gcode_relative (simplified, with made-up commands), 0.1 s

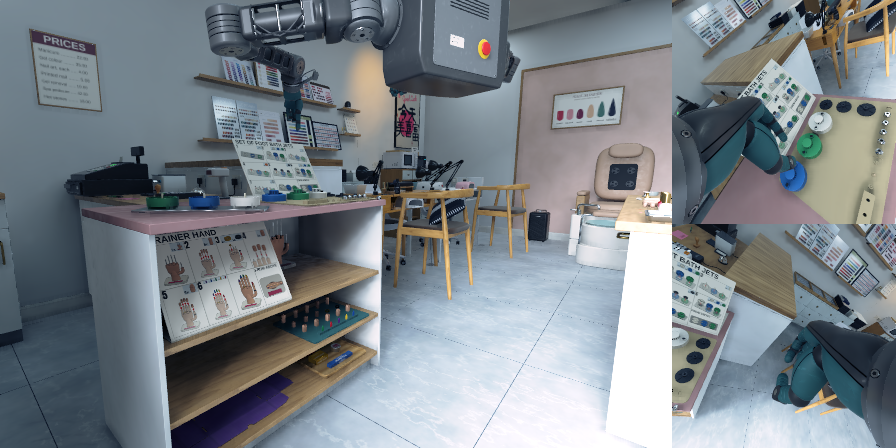R 544 -333 1260, 1 0 -100, 100 -1 1, 11, tips 17 29 107, 17 65 108, 7 44 74, -10 40 66. L 531 184 1093, 0 -7 -100, -94 35 -2, 15, tips 15 -25 124, 16 -68 125, 6 -44 74, -10 -40 66. Base. Camera -702 774 916, 84 -52 -15, -53 -85 0

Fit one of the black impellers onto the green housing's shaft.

T1 G91 G1 X0.0 Y0.0 Z0.0 A0.0 B0.0 C0.0 S10.8
T2 G91 G1 X0.0 Y0.0 Z0.0 A0.0 B0.0 C0.0 S15.5
M100 (base) 0.0 0.0 -3.2
